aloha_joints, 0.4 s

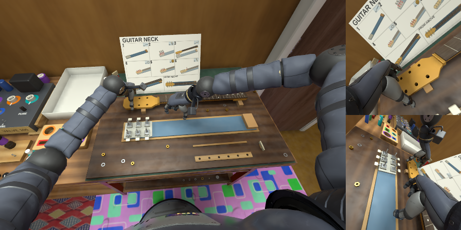R joints 91 39 -121 100 81 -24 7, 520 -88 938, 0 1 -100, 51 86 0, 47, tips 15 4 124, 15 89 125, 6 44 74, -10 40 64, -22 39 57. L joints 45 19 -46 78 24 -69 33, 656 107 923, -1 0 -100, -99 13 1, 65, tips 15 8 124, 15 -101 125, 7 -43 74, -10 -40 66, -21 -39 59. Torso joints 788. Base. Head -9 54. Camera 123 -12 1491, 58 -9 -81, -16 -99 0
[0.788, 0.325, -0.811, 1.367, 0.421, -1.201, 0.568, 0.68, 0.015, 0.008, 0.124, 0.015, -0.101, 0.125, 0.007, -0.043, 0.074, -0.010, -0.040, 0.066, -0.021, -0.039, 0.059, 1.595, 0.672, -2.104, 1.753, 1.406, -0.411, 0.127, 0.49, 0.015, 0.004, 0.124, 0.015, 0.089, 0.125, 0.006, 0.044, 0.074, -0.010, 0.040, 0.064, -0.022, 0.039, 0.057, 0.788, 0.000, 0.000, 0.000, -0.157, 0.943]

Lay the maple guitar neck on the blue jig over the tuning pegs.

[0.801, 0.287, -0.817, 1.322, 0.365, -1.211, 0.621, 0.67, 0.015, 0.008, 0.124, 0.015, -0.101, 0.125, 0.007, -0.043, 0.074, -0.010, -0.040, 0.065, -0.021, -0.039, 0.058, 1.604, 0.880, -2.115, 1.732, 1.255, -0.432, 0.371, 0.48, 0.015, 0.004, 0.124, 0.015, 0.089, 0.125, 0.006, 0.043, 0.073, -0.010, 0.040, 0.066, -0.021, 0.039, 0.059, 0.789, 0.000, 0.000, 0.000, -0.156, 0.943]
